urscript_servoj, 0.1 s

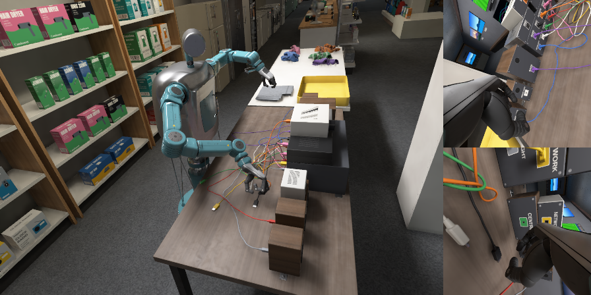R joints 59 65 -77 103 14 -71 45, 513 -466 52, -1 -63 -78, 100 -1 0, 9, tips 18 30 107, 18 64 108, 6 43 74. L joints 90 92 -78 131 70 -60 12, 428 376 228, 13 25 -96, -89 46 0, 13, tips 18 -27 106, 17 -66 108, 7 -43 74. Torso joints 301. Base. Camera 742 -1279 830, -34 78 -52, 94 33 -12
servoj([1.0236, 1.1275, -1.3414, 1.7943, 0.2499, -1.2463, 0.7783]) # right
rq_move(232) # right
set_thumb([0.018, 0.030, 0.107]) # right
set_index([0.018, 0.064, 0.108]) # right
set_middle([0.006, 0.043, 0.074]) # right
servoj([1.5729, 1.6092, -1.3680, 2.2941, 1.2184, -1.0452, 0.2146]) # left
rq_move(221) # left
set_thumb([0.018, -0.027, 0.106]) # left
set_index([0.017, -0.066, 0.108]) # left
set_middle([0.007, -0.043, 0.074]) # left
set_torso([0.301])
set_base([0.000, 0.000, 0.0000])

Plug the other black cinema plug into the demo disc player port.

servoj([1.0087, 1.1164, -1.3454, 1.7711, 0.2338, -1.2287, 0.7904]) # right
rq_move(224) # right
set_thumb([0.017, 0.027, 0.107]) # right
set_index([0.017, 0.067, 0.108]) # right
set_middle([0.006, 0.044, 0.074]) # right
set_middle([0.007, -0.044, 0.074]) # left
